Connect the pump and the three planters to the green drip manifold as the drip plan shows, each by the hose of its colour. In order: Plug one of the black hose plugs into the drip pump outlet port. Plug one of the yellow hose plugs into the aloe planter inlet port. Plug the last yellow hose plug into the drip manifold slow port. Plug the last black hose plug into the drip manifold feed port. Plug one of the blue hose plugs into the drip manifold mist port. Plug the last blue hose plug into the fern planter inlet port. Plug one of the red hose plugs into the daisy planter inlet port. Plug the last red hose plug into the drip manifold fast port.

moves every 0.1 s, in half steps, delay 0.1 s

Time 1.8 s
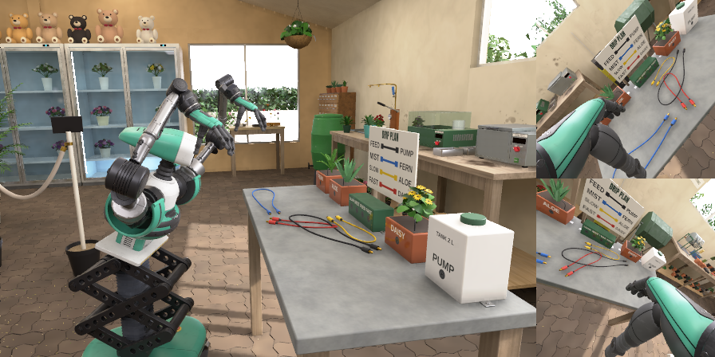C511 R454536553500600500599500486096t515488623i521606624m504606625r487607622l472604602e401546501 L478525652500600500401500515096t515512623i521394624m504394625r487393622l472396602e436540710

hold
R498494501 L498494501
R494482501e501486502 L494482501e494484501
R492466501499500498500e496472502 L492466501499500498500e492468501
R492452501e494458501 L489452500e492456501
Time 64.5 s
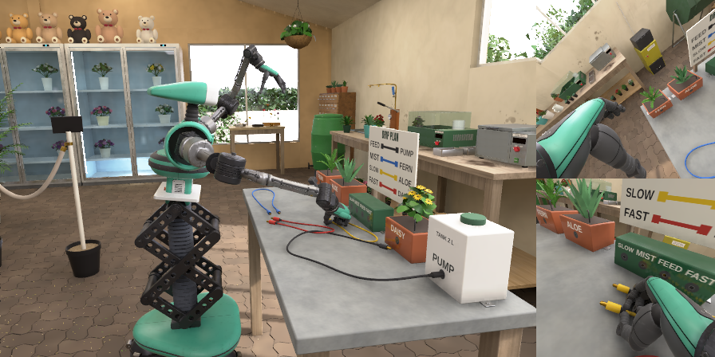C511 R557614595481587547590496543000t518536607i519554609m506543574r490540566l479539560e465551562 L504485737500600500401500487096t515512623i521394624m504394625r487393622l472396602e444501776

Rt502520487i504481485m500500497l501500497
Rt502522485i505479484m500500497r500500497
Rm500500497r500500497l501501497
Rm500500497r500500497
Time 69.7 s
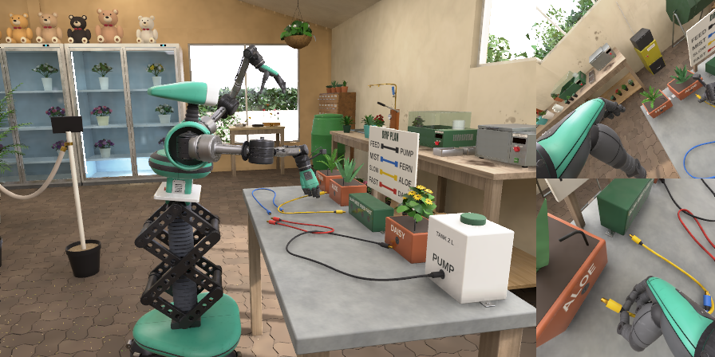C511 R551606669522587544515542410000t518537607i519553609m507546561r490544555l478542550e491543600 L504485737500600500401500487096t515512623i521394624m504394625r487393622l472396602e444501776

R498500501
hold
hold
R500500500
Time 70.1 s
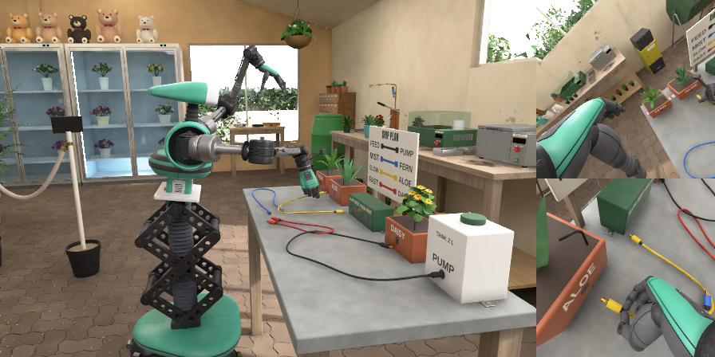C511 R551606669522587544515542410000t518537607i519553609m507546562r490544555l478542550e491543600 L504485737500600500401500487096t515512623i521394624m504394625r487393622l472396602e444501776

hold
R509500501499502503500
R524500501500502504500
R533502501501502506500
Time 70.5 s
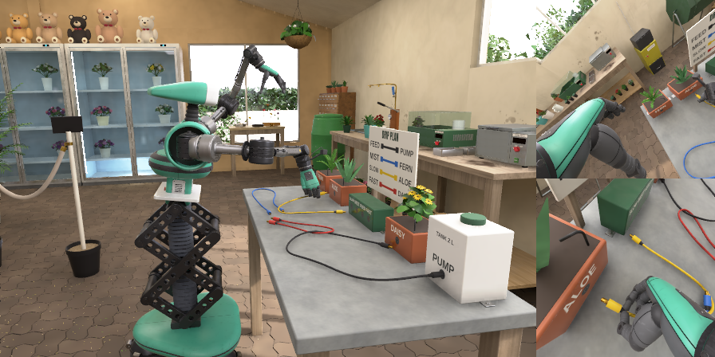C511 R554607669521587544513542410000t518537607i519553609m507546562r490544555l478542550e492543602 L504485737500600500401500487096t515512623i521394624m504394625r487393622l472396602e444501776

R531502502501502506500
R522500501
hold
hold
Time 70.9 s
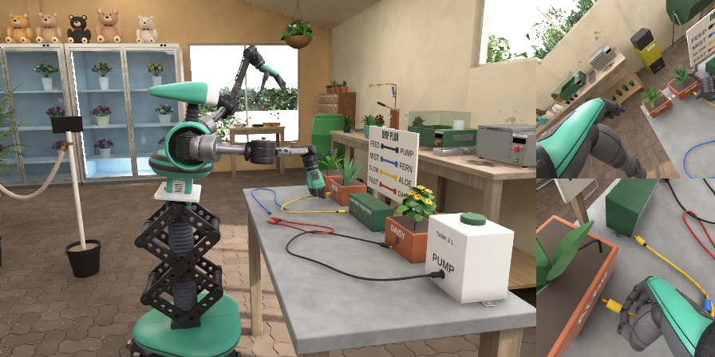C511 R558607669519588544512543410000t518537607i519553609m507546562r490544555l478542550e492544606 L504485737500600500401500487096t515512623i521394624m504394625r487393622l472396602e444501776

hold
R500500500
hold
hold
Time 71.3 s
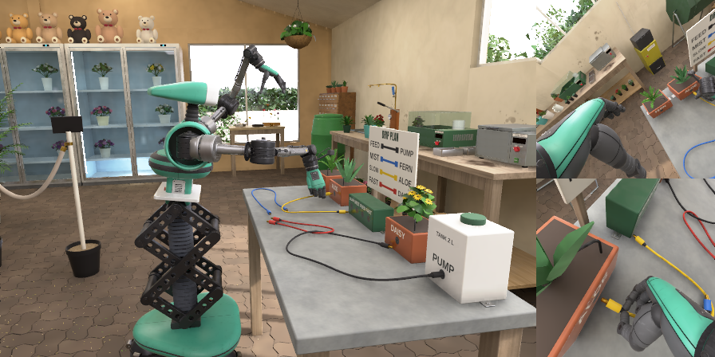C511 R558607669519588544512542410000t518537607i519553609m507546562r490544555l478542550e492544606 L504485737500600500401500487096t515512623i521394624m504394625r487393622l472396602e444501776

hold
R501498502
R503500503
R505500502
